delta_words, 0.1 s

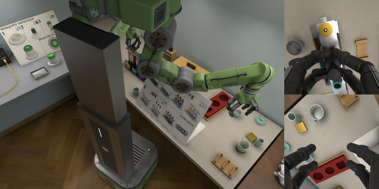R 463 802 600, 0 100 0, -99 0 -10, 56, tips 18 -36 146, 18 36 147, -18 36 147, -18 -36 146. L -69 868 1220, 0 100 0, 88 0 47, 0, tips 20 8 146, 18 -8 145, -18 -9 145, -18 12 146. Base. Camera 1039, -1 75 66, 100 1 0

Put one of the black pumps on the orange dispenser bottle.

R right 0 open 1t500500500i500500500m500500500r500499500 L down 1t499492496i500510496m500510496r500490496 B500500500
